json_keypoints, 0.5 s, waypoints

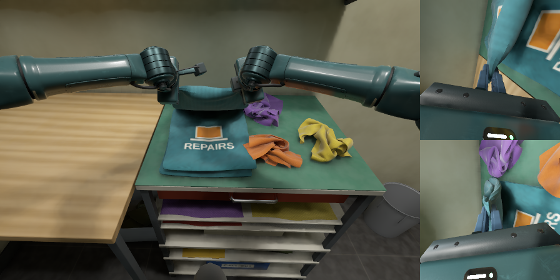R 687 -99 988, 78 0 -63, -61 -24 -76, 7. L 685 105 988, 79 -1 -62, -62 0 -79, 8. Base. Head 0 40. Camera 114 0 1270, 77 0 -64, 0 -100 0
{"right": {"points": [593.4, -98.7, 1062.6, 695.3, -95.3, 997.9, 678.7, -101.8, 977.2]}, "left": {"points": [591.1, 106.1, 1062.4, 676.7, 105.4, 977.1, 694.1, 105.5, 999.3]}, "base": [0.0, 0.0, 0.000], "head": [0.001, 0.698]}

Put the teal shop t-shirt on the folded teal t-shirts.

{"right": {"points": [481.6, -98.2, 971.8, 578.6, -97.0, 900.1, 562.5, -100.9, 882.4]}, "left": {"points": [479.2, 106.8, 972.3, 561.6, 106.0, 884.4, 575.5, 106.1, 899.9]}, "base": [0.0, -0.1, 0.000], "head": [0.000, 0.696]}
